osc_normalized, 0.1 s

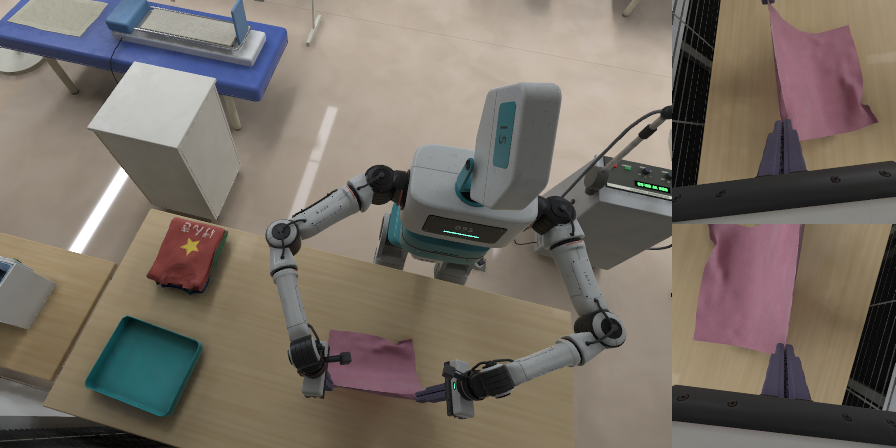R 577 -277 939, 15 25 -96, 98 9 17, 2. L 555 -17 936, 19 -46 -87, -98 -9 -17, 2. Base. Camera 664 -266 2100, -45 -7 -89, -20 98 2

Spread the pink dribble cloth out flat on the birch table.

[-0.055, 0.005, 0.069, -0.004, 0.024, -0.001, 1.00, -0.058, 0.002, 0.072, -0.004, 0.023, 0.002, 1.00, 0.000, 0.000, 0.000]
